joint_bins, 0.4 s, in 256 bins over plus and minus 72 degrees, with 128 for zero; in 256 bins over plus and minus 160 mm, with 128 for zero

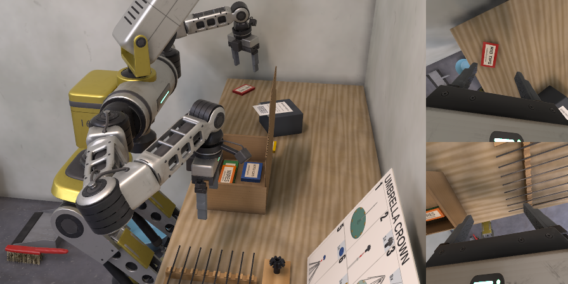R joints 95 74 -73 137 -73 104 -115, 285 -260 142, 0 0 -100, 0 -100 0, 110. L joints 92 114 -79 98 84 -94 40, 236 630 119, 10 15 -98, 84 -54 1, 82. Torso joints 230. Base. Camera 507 -1248 858, -18 85 -49, 98 20 -1

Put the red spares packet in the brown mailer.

128 128 128 128 128 128 128 255 126 129 119 119 128 140 124 191 128 128 128 128
